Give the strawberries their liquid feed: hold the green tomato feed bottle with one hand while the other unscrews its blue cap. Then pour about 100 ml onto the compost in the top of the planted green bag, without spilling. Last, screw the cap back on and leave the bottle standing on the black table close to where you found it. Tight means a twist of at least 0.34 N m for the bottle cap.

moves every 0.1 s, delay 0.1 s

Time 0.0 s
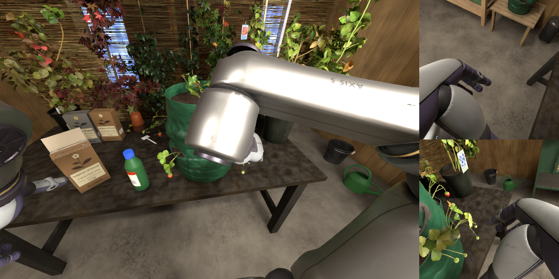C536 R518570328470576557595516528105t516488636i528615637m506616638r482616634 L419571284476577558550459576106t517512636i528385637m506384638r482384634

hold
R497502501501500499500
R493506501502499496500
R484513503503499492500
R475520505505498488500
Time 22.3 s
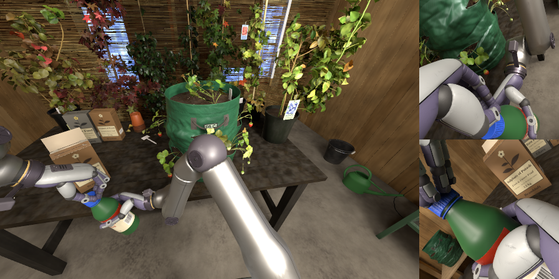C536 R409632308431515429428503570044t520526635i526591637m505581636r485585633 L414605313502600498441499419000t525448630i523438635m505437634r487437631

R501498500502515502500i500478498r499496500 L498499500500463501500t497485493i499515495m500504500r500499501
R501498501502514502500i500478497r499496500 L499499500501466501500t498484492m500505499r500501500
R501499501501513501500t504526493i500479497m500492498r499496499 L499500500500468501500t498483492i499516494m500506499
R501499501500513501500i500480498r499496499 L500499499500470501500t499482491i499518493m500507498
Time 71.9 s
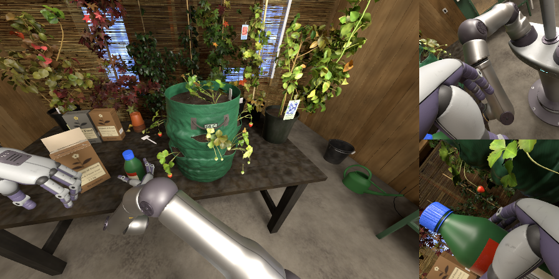C536 R414633366423484562563496577105t517488636i528615637m506616638r482616634 L405588299497600493402496483070t517492637i526406638m506405638r484405634

R530492474
R532488473500501501500
R530485475
R526484478
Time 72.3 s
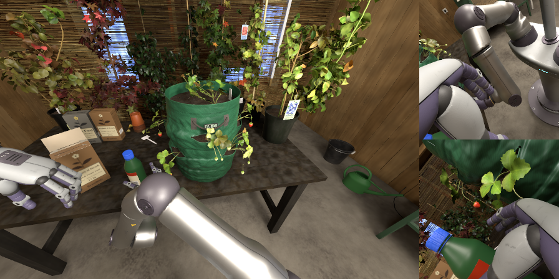C536 R425630356423484562563497577105t517488636i528615637m506616638r482616634 L405588299497600493402496483070t517492637i526406638m505405638r484405634

R518487484
R511491491
R505496496
hold
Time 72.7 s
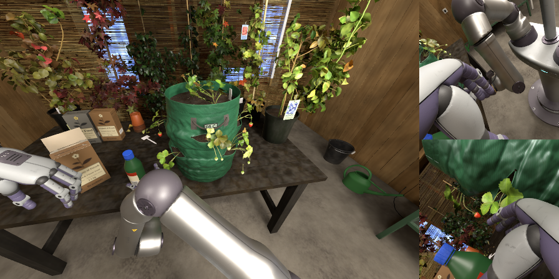C536 R433625350424484562564497577105t517488636i528615637m505616638r482616634 L405588299497600493402496483070t517492637i526406638m505405638r484405634

hold
hold
R499500496
R499500490
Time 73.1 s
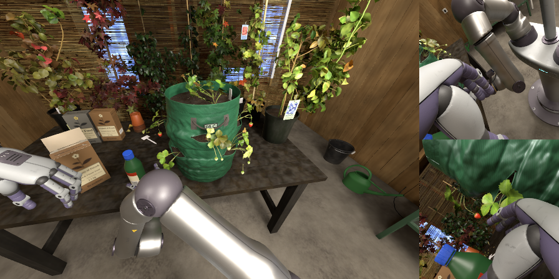C536 R433625349424484562564497577105t517488636i528615637m505616638r482616634 L405588299497600493402496483070t517492637i526406638m505405638r484405634

R501500480
R505500473
R511500469
R516500469
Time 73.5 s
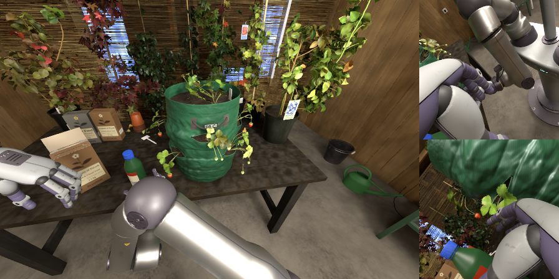C536 R435625339424484562564497577105t517488636i528615637m506616638r482616634 L405588299497600493402496483070t517492637i526406638m506405638r484405634

R515500475
R510500485
R505500493
hold
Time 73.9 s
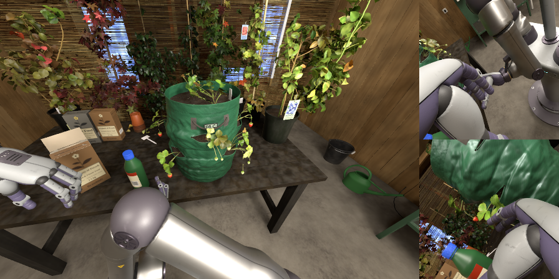C536 R440625331423484562563497577105t517488636i528615637m506616638r482616634 L405588299497600493402496483070t517492637i526406638m505405638r484405634

hold
hold
hold
hold
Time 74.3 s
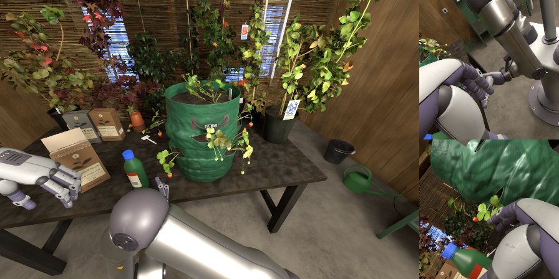C536 R440625331423483562563497577105t517488636i528615637m506616638r482616634 L405588299497600493402496483070t517492637i526406638m506405638r484405634

hold
hold
hold
hold
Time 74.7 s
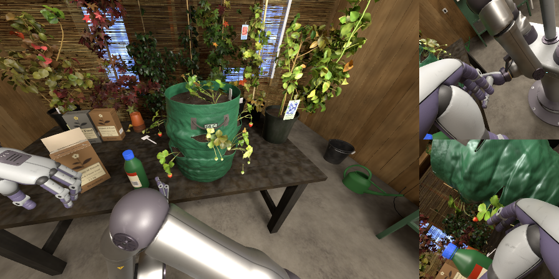C536 R440625331423483562563497577105t517488636i528615637m506616638r482616634 L405588299497600493402496483070t517492637i526406638m505405638r484405634

hold
hold
hold
hold
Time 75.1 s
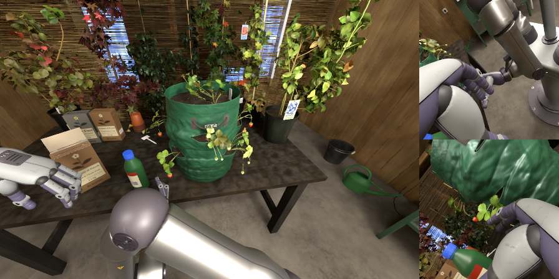C536 R440625331423484562563497577105t517488636i528615637m506616638r482616634 L405588299497600493402496483070t517492637i526406638m506405638r484405634

hold
hold
hold
hold
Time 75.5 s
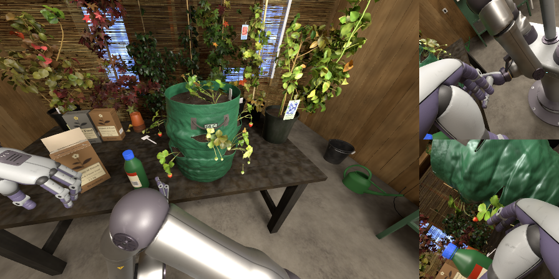C536 R440625331423484562563497577105t517488636i528615637m505616638r482616634 L405588299497600493402496483070t517492637i526406638m505405638r484405634

done
